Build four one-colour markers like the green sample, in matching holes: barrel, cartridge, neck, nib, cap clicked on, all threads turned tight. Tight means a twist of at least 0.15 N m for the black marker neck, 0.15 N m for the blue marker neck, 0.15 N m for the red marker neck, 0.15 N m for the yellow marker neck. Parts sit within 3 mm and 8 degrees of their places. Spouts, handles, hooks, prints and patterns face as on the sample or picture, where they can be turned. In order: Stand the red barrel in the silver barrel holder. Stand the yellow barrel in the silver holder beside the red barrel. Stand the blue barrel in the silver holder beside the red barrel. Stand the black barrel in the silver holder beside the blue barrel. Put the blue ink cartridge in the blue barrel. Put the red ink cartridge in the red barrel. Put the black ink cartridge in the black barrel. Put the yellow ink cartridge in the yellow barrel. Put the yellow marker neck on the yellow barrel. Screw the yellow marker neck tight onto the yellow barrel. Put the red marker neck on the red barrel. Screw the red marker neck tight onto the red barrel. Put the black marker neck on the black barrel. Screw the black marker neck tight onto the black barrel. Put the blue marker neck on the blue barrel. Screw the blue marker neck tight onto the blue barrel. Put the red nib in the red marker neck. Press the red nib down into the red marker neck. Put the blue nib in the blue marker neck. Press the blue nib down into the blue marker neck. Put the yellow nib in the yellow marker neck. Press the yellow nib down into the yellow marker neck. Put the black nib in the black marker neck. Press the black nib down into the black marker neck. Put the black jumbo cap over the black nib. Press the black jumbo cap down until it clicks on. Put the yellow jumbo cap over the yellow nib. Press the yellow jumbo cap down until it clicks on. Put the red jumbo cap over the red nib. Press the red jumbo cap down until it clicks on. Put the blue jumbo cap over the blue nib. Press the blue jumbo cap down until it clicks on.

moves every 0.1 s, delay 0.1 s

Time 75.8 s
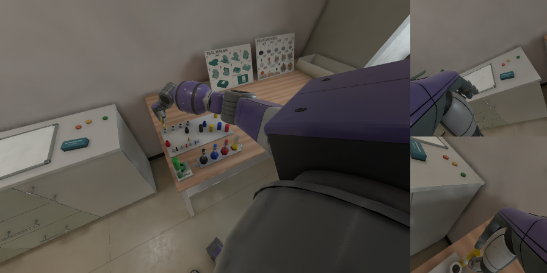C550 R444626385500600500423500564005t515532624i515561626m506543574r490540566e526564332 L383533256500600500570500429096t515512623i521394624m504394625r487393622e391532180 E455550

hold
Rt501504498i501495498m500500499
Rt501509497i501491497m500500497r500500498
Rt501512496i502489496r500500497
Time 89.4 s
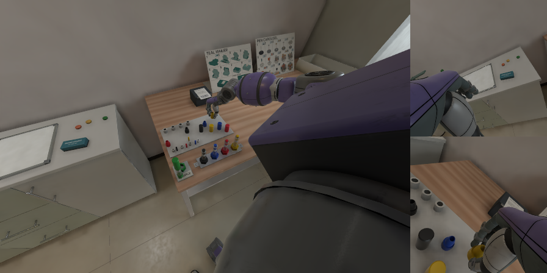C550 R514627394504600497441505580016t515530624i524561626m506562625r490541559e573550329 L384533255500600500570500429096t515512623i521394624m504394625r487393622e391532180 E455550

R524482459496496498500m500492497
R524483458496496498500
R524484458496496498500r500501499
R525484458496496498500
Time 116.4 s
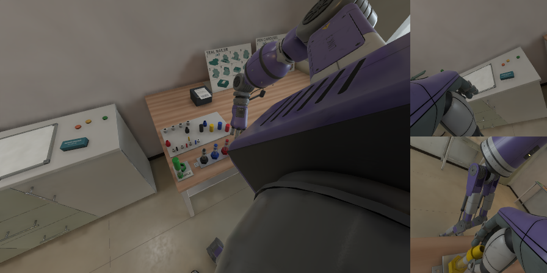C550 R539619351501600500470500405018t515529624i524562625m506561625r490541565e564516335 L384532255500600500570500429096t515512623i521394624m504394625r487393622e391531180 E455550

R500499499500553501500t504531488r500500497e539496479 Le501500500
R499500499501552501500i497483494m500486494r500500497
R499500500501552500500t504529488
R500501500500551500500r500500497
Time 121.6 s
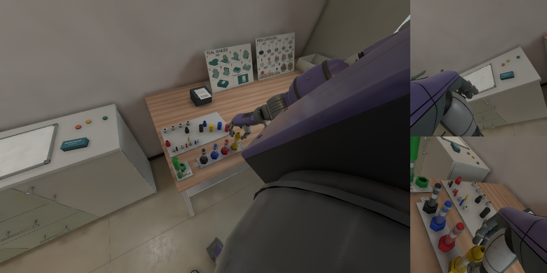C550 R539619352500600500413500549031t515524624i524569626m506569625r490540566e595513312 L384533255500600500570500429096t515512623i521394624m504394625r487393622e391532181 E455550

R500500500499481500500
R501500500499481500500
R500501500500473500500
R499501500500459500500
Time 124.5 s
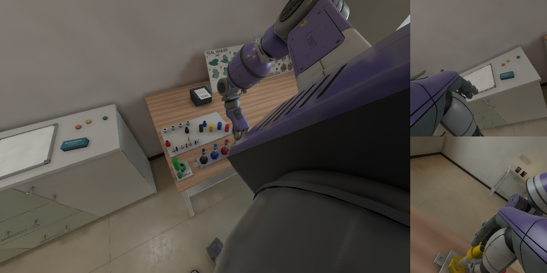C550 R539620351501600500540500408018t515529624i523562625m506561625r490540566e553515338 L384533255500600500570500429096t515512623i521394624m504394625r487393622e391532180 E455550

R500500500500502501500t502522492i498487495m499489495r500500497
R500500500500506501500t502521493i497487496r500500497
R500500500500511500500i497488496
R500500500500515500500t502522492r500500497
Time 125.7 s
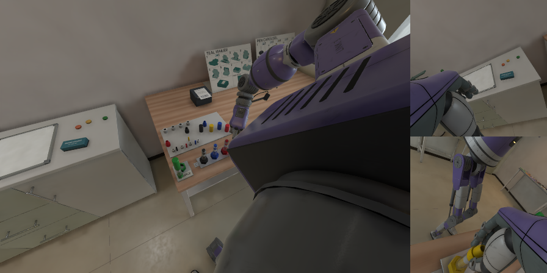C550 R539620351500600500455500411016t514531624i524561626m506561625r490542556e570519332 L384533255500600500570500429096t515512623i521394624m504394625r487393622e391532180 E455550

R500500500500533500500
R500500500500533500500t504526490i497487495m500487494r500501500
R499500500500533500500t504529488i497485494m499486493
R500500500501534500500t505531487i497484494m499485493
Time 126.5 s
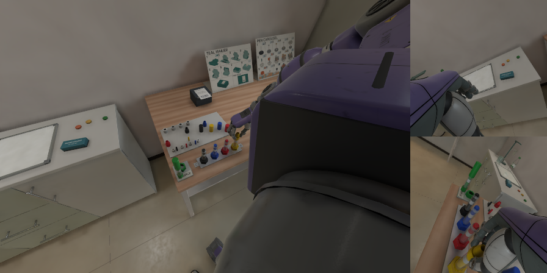C550 R539620352500600500400500494015t514531624i524561625m505561625r490543556e584511322 L384533255500600500570500429096t515512623i521394624m504394625r487393622e391532181 E455550

R501500500500531500500
R501500500500525500500
R500500500501522500500
R500500500501520500500
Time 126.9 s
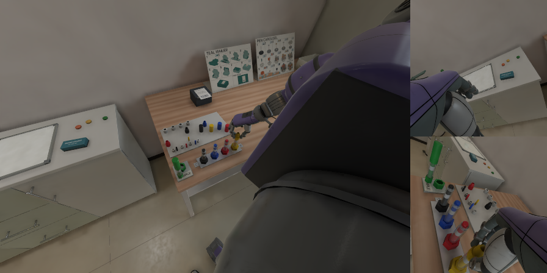C550 R539620351500600499408500539015t514531624i524561625m506561625r490543556e591510316 L384533255500600500570500429096t515512623i521394624m504394625r487393622e391532181 E455550

R500500500500519500500
R499500500500519500500
R499500500500520500500e512515488
R500500501500524500500
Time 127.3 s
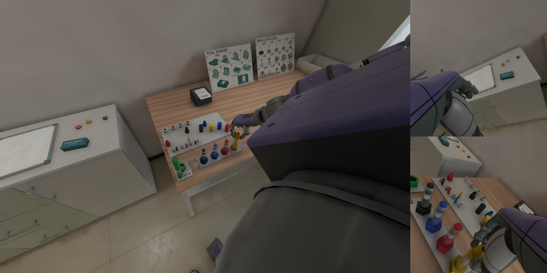C550 R539620351500600500424500565015t513531624i524561625m506561625r490543556e599517308 L384533255500600500570500429096t515512623i521394624m504394625r487393622e391532180 E455550

R500500501500530500500t508526490i497487495m500487494
R500500501500533500500t508521493i497489496m500489495
R500500501500534500500t510524491i497488495m500487494
R500500501500534499500t511527489i497487495m499485493
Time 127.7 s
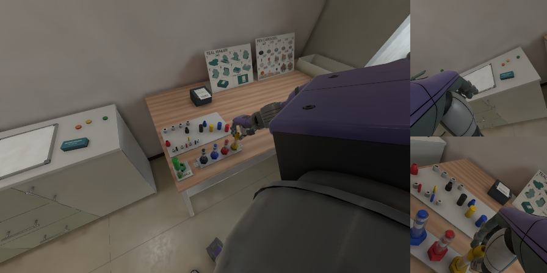C550 R539620351500600499457500590015t511531624i524560625m506562625r490543556e602523306 L384533256500600500570500429096t515512623i521394624m504394625r487393622e391532181 E455550

R500500500500535499500t512530487i497485494m499483492
R501500500500535499500t512531487
R501500500500535499500t515531487
R501500500500528499500
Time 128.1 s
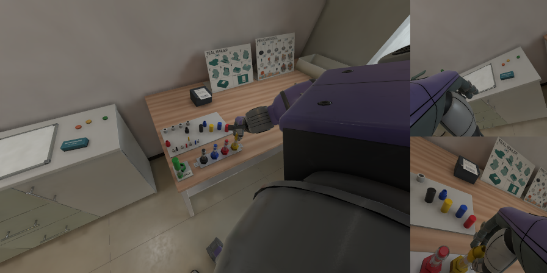C550 R539620351500600500508501600014t509531623i524559625m507562625r490543556e597528312 L384533255500600500570500429096t515512623i521394624m504394625r487393622e391532180 E455550

R501500500500519499500
R501500500500513500500
R501500500500512500500t516531486m498482491
R500500500500512500500
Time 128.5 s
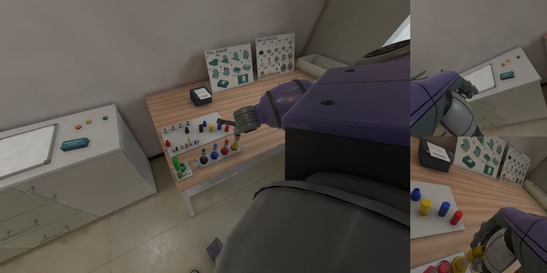C550 R539620351500600500539500592015t509531624i524559625m507562625r490543556e592532317 L384533256500600500570500429096t515512623i521394624m504394625r487393622e391532180 E455550

R500500500500512499500
R500500500500498500500t517531487i496485494
hold
Rt518531486
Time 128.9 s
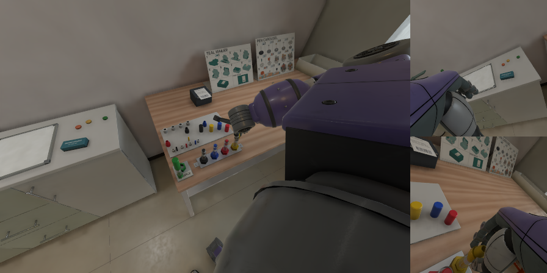C550 R539620351500600500547500588014t510531624i525559625m506562625r490543556e591533319 L384533256500600500570500429096t515512623i521394624m504394625r487393622e391532180 E455550

R500500500500501500500
hold
hold
hold
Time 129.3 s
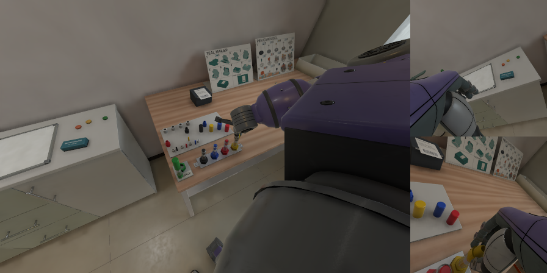C550 R539620351500600500545500589015t512531624i524560625m506562625r490543556e591532319 L384533256500600500570500429096t515512623i521394624m504394625r487393622e391532180 E455550

hold
Rt514528489i497486495m499486494
R500500500500500500500t507512497i499494498m500494498
Rt500499500i500501500m501500500
R500500500500500500500t500499500m501501500
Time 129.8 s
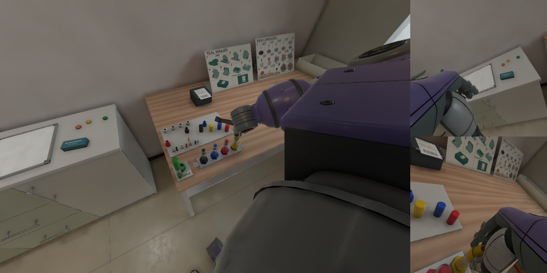C550 R539620351500600500545500590015t512531624i524560625m505562625r490543556e591532319 L384533256500600500570500429096t515512623i521394624m504394625r487393622e391532180 E455550

R500499500500499500500t501499500i499502500m500502500
R500498500t501498500i500502500
R500490500500498500500t501496500i500505500m499504500
R499481500500495500500t502492500i500509500m500507500r500498505
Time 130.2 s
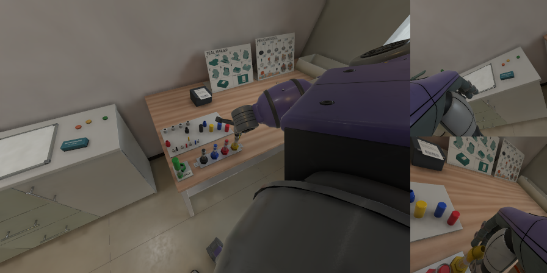C550 R539620351500600500543500590021t512528624i524563626m506565626r490543556e592532318 L384533256500600500570500429096t515512623i521394624m504394625r487393622e391532180 E455550

R495473500500493500500t502495500i499507500r500497506
R489471501500491500500t502498500m500503500r500498507
R476484502500490500500r500499505
R462498502500490500500r500500504
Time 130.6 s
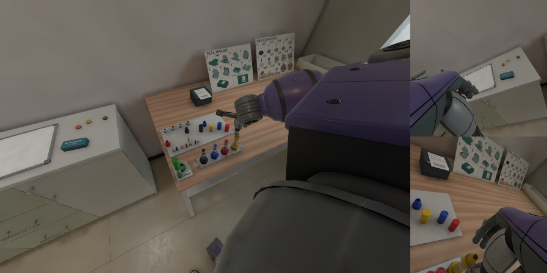C550 R536609352500600500534500594034t514522624i524571625m506571626r490540562e595529314 L384533256500600500570500429096t515512623i521394624m504394625r487393622e391532181 E455550

R453508503500490500500t501500500
R449512504500490500500
R446513503500490500500r500500501
R447512503500491500500e456516525
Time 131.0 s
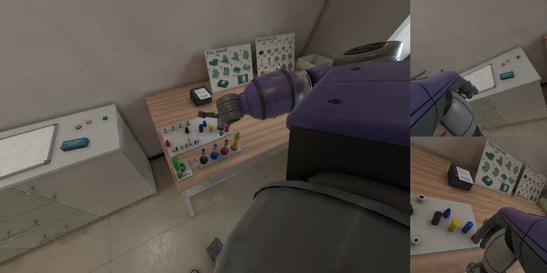C550 R517611353500600500519500598033t515523624i523571625m506571626r490540565e583535325 L384533256500600500570500429096t515512623i521394624m504394625r487393622e391532180 E455550

R447513503500490500500e455514521
R447512503500490500500e456512517
R446512503500490500500
R446513503500490500500
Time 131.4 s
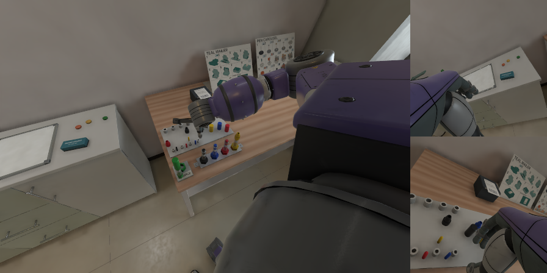C550 R497616355500600500506500600033t515523624i523571625m506571626r490540566e564542335 L384533255500600500570500429096t515512623i521394624m504394625r487393622e391532180 E455550

R447513503500490501500
R448512503501490501500
R450511503501490501500
R453512503500490501500e461508499
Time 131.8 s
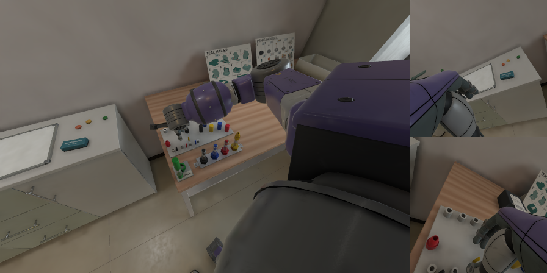C550 R473622356501600499490501600033t515523624i523571625m506571626r490540566e544548338 L384533255500600500570500429096t515512623i521394624m504394625r487393622e391532180 E455550

R467512502500493500500
R480511501500495500500
R491507501500497501500
hold
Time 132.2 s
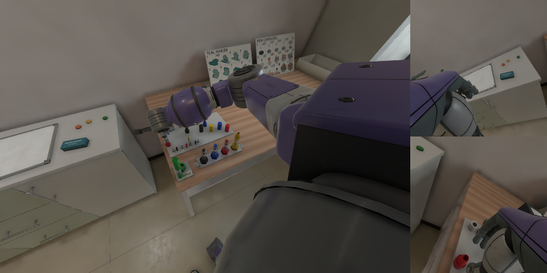C550 R454627357501600499477501597033t515523624i523571625m506571626r490540566e531551337 L384533255500600500570500429096t515512623i521394624m504394625r487393622e391532180 E455550

hold
hold
R500503498
R500506496501499500500
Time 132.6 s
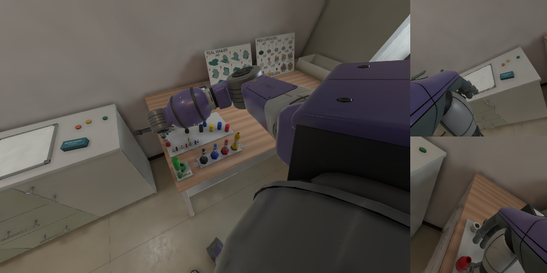C550 R454628358500600500476500597033t515523624i523571625m506571626r490540566e530551337 L384533255500600500570500429096t515512623i521394624m504394625r487393622e391532180 E455550

R500512497
R500517499
R500519500
R500518500
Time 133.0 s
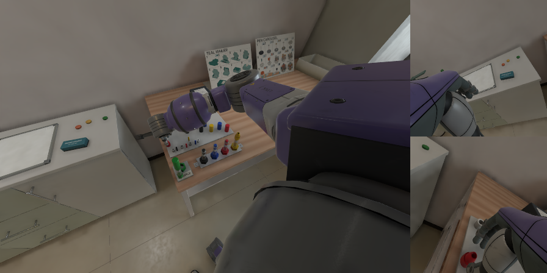C550 R454633357500600500475500597033t515523624i523571625m506571626r490540566e529554336 L384533255500600500570500429096t515512623i521394624m504394625r487393622e391532181 E455550

R500514500
R501511500
hold
hold
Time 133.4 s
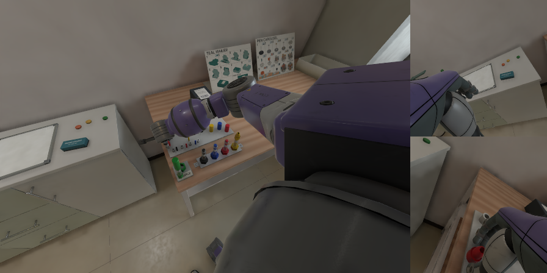C550 R454639357500600500475500597033t515523624i523571625m506571626r490540566e528558335 L384533255500600500570500429096t515512623i521394624m504394625r487393622e391532180 E455550

hold
R500500500t500504500i500495500m500494500
hold
Rt500504500i500495500m500494500
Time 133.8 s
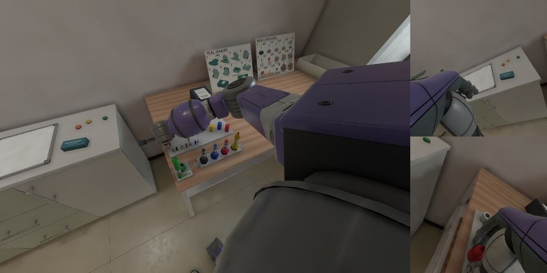C550 R454640356500600500475500597029t515524624i523569626m506568626r490540566e528558335 L384533255500600500570500429096t515512623i521394624m504394625r487393622e391532180 E455550

Rt500504500i500495500m500494500
Rt500504500i500495500m500494500
Rt500504500i500494500m500494500
Rt500499500i500494500m500499499
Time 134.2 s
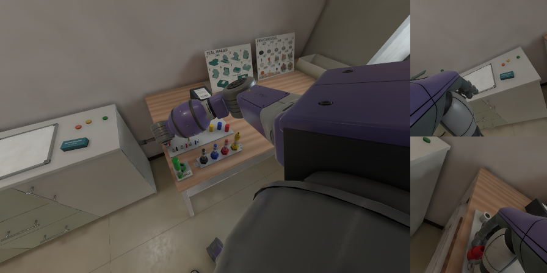C550 R454640356500600500475500597020t515528624i523563626m506562626r490540566e528558335 L384533255500600500570500429096t515512623i521394624m504394625r487393622e391532180 E455550

Rt500505499i500498499m500497498
Rt501514496i499496498m500494497r500500497
Rt502520494i499494497m500492497
R501495500499499500500t501515496i499494498m500493497r500500497
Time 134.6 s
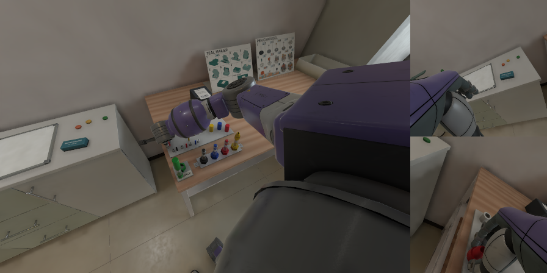C550 R454640356500600500475500597017t515529624i524561625m506560625r490540565e528558335 L384533255500600500570500429096t515512623i521394624m504394625r487393622e391532180 E455550

R503487500499496500500i499493498m500492497r500500497e507488505
R513478499498492499500r500500497
R528474497497490499500r500500497
R541474495497488499500t501515496r500500497
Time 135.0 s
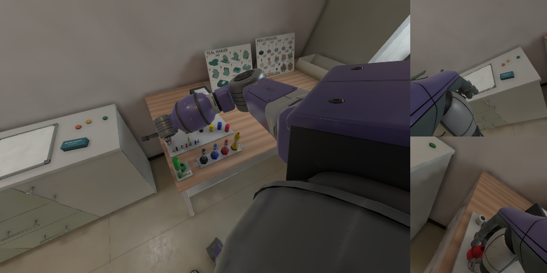C550 R458633356501600498467502595017t515529624i524561625m506560626r490540561e533553337 L384533256500600500570500429096t515512623i521394624m504394625r487393622e391532180 E455550

R549477494497487498500t501517495i499492497m499491496
R551482493496487498500t501519494i498491497m499490496r500501497
R553483493496487498500t501520494i498490497
R553484493496488498500
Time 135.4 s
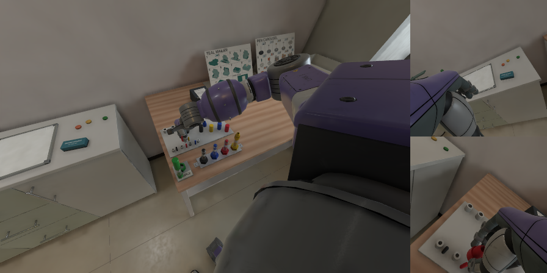C550 R479623353504600494450507586016t515529624i524561625m506560625r490541557e556544337 L384533255500600500570500429096t515512623i521394624m504394625r487393622e391532180 E455550

R552484493497488498500r500501499
R553484493497487497500
R552484493497487497500
R551486493497487497500
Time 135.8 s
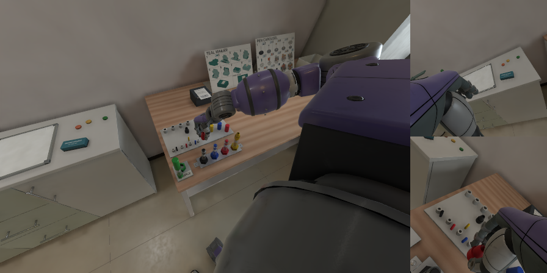C550 R503616349509599491435512575016t516530624i524561626m506560626r490542556e581536327 L384533255500600500570500429096t515512623i521394624m504394625r487393622e391532180 E455550

R550490493497487497500
R541497494497489497500e528490472
R527505497498492498500e515498483
R514508499499495499500e506499493
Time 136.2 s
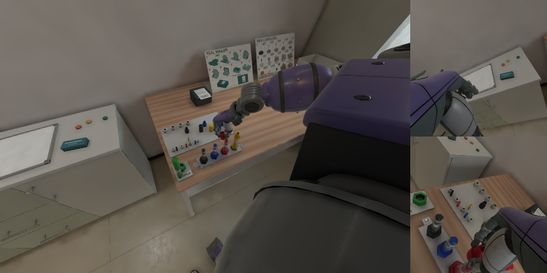C550 R522613346514598489423517562016t516530624i524561626m506560626r490542556e597529313 L384533256500600500570500429096t515512623i521394624m504394625r487393622e391532181 E455550

R506505500
R501501500500499499500
hold
hold
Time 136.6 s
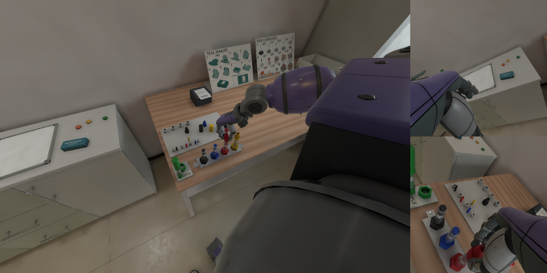C550 R525615346515598489421518559016t516530624i524561626m506560626r490542556e598529311 L384533256500600500570500429096t515512623i521394624m504394625r487393622e391532180 E455550

R499501501
R500504501500500501500
R500505501501500501500
R501504501501500501500
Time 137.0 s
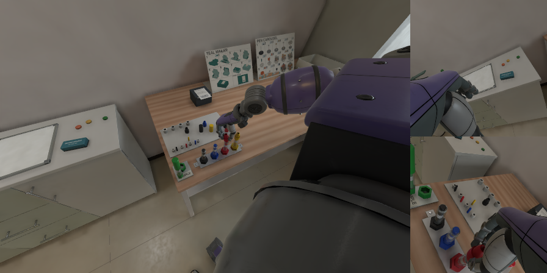C550 R525616346514598489421518559016t516530624i524561626m506560626r490542556e598529311 L384533256500600500570500429096t515512623i521394624m504394625r487393622e391532180 E455550

R501503500
R502502499
R502501498
R503502498502500503500
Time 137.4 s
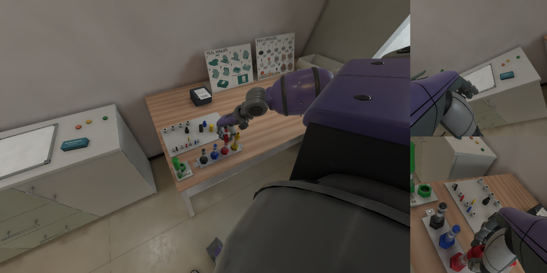C550 R525617346514599490421517559016t516530624i524561626m506560626r490542556e598529311 L384533256500600500570500429096t515512623i521394624m504394625r487393622e391532180 E455550

R502502499505500506500
R502502499506500508500
R501502498505500508500
R501502499504500506500
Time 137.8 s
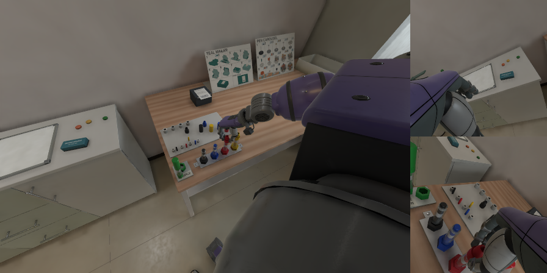C550 R526618346505600497420506559016t516530624i524561626m506560626r490542556e600528308 L384533256500600500570500429096t515512623i521394624m504394625r487393622e391532180 E455550

R500502500502500504500
hold
R500500500500500500500
R500500500
hold
Rt501522493i498488496m500489495r500501500
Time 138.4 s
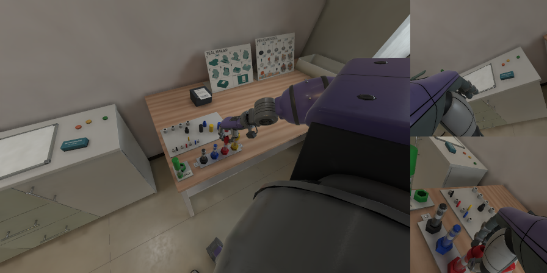C550 R526619346500600500420500559016t516530624i524561626m506560626r490542556e602529306 L384533256500600500570500429096t515512623i521394624m504394625r487393622e391532180 E455550

R500500499500504500500t502530488i497484494m500485493
R500500499500508500500t502531487
R501500499500512500500t502532487i497483493m499483492
R500500499500517500500
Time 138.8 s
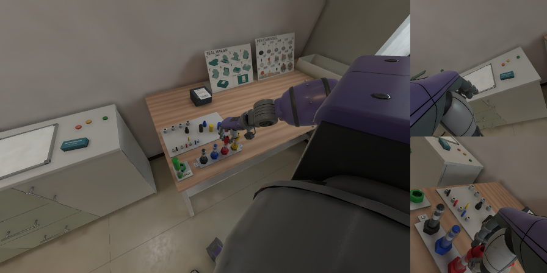C550 R526619345500600500425500566016t515530624i523561625m507560626r490543556e602530305 L384533256500600500570500429096t515512623i521394624m504394625r487393622e391532180 E455550

R500501499500530499500t503532487
R500501500500543499500
R500500501500549500500e476503533
R500500500500551500500
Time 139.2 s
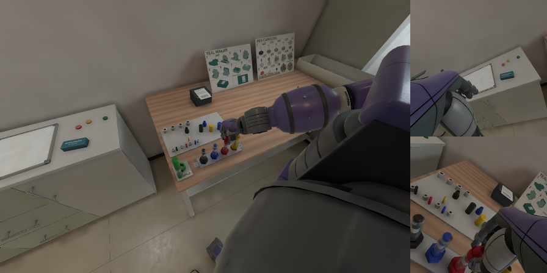C550 R526619345500600500467501594015t515530624i523560625m506560625r490543556e601534308 L383533256500600500570500429096t515512623i521394624m504394625r487393622e391532181 E455550

R499501499500551500500
R499500500500550499500
R500500500500550499500
R500501499499549499500
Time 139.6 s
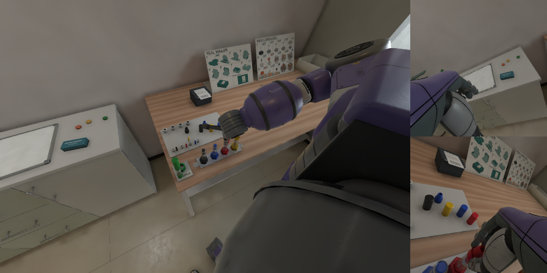C550 R526619346499600500542500591015t514530624i523560625m506560625r490543556e584534325 L383533256500600500570500429096t515512623i521394624m504394625r487393622e391532180 E455550

R499501499499550499500
R499500499499549499500
R499500499499538499500
R498500499499526500500
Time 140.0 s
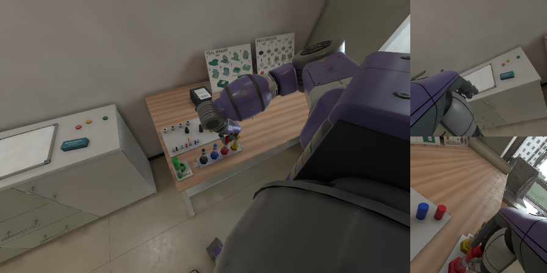C550 R526619346500600500591500540015t514530624i523560625m506560625r490543556e569536334 L383533256500600500570500429096t515512623i521394624m504394625r487393622e391532180 E455550

R499501499499516500500e498511500
hold
R501500499500502500500
hold
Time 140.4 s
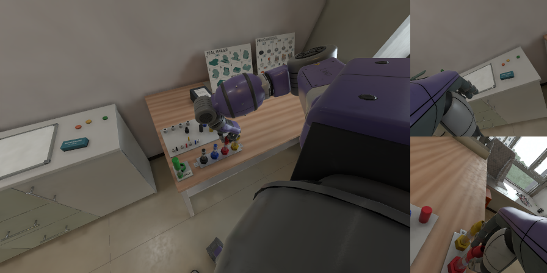C550 R526618345500600500598500521015t515530624i523560625m506560625r490543556e567539334 L384533255500600500570500429096t515512623i521394624m504394625r487393622e391532180 E455550

hold
R499500500500498500500t502519494i499491497m500491496
R499500500500497500500t500502500i500499500m500499500
R500500500500495500500t500499500i500501500m500501500
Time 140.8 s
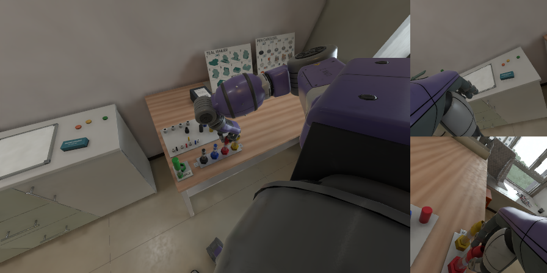C550 R526618345500600500597500523016t515529624i523560625m506560626r490543556e567539334 L384533255500600500570500429096t515512623i521394624m504394625r487393622e391532180 E455550

R500500500500489500500t500499500i499502500m500502500
R500501500500473500500t500499500i500502500m500502500
R500501500500457501500t500498500i500502500m500502500
R500500500500450501500t500494499i500507499m500509499r500499503
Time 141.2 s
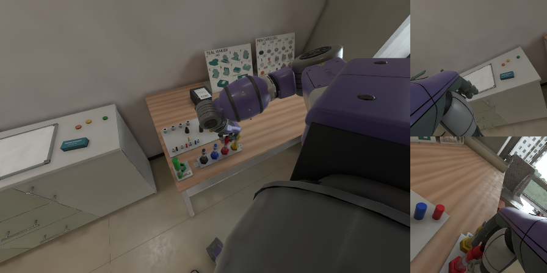C550 R526619345500600500586500551021t515527625i523563626m506562626r490543556e569539333 L384533255500600500570500429096t515512623i521394624m504394625r487393622e391532180 E455550

R500500500500447500500t500496500i500506500m500508500r500498506
R500500500500447500500t500499500m500505500r500497507
R501500500500447500500r500498506
R501500499500447501500m501500500r500499504
